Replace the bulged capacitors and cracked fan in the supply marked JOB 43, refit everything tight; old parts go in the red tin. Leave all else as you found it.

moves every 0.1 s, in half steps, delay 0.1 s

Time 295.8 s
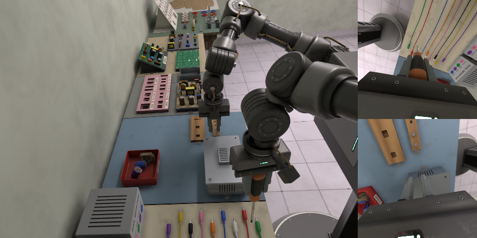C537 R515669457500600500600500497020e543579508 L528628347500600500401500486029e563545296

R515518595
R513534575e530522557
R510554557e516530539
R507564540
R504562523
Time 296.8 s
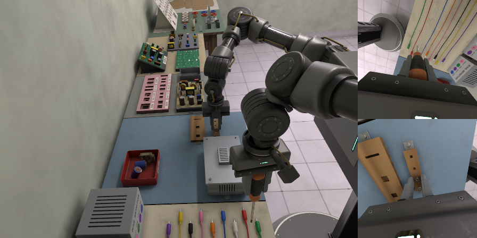C537 R519689477500600500600500497020e548593523 L528628347500600500401500486029e563545296

hold
hold
R500500500500500500480
hold
hold
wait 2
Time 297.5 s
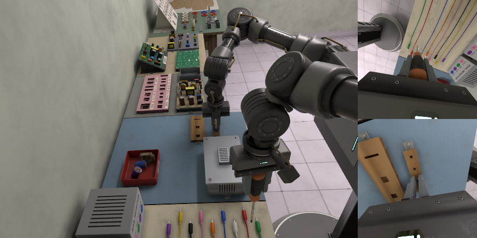C537 R519689477500600500600500497008e548593523 L528628348500600500401500486029e563545296

hold
R500492500
R500482500
R500470500
R502462499
R502466499
R500476500
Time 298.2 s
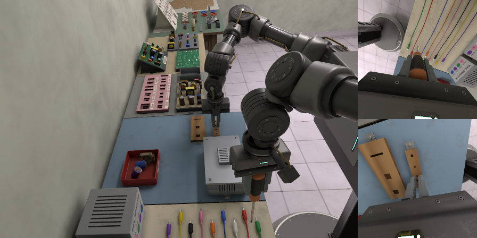C537 R518683477500600500600500497008e550589523 L528628348500600500401500486029e563545296

R500488500
hold
hold
R503488494e501486495
R508472486e503474489
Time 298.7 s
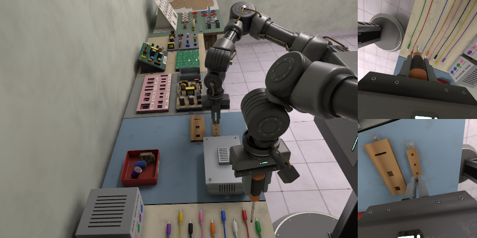C537 R519681477500600500600500497008e550587523 L528628348500600500401500486029e563545296

R513452474
R518442460
R530452439
R538474421
R543490406
